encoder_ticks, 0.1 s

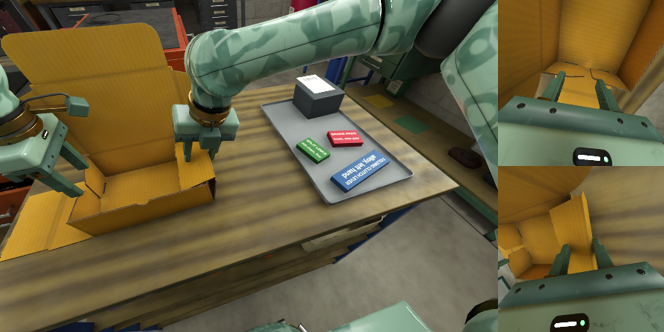R joints 128 20 -108 104 119 -68 97, 523 5 77, 17 29 -94, 8 -96 -28, 42. L joints 108 52 -80 109 134 -122 12, 521 244 84, 5 -1 -100, -100 -5 -5, 58. Torso joints 172. Base. Head -16 50. Camera 214 -22 380, 62 -18 -76, -27 -96 0
3510,2281,823,3233,3405,1276,3146,42,3272,2638,1143,3289,3573,659,2188,58,172,0,0,2048,1866,2616

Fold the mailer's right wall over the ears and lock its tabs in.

3546,2216,748,3251,3301,1283,3249,37,3259,2625,1133,3261,3572,656,2180,59,171,0,0,2048,1868,2617
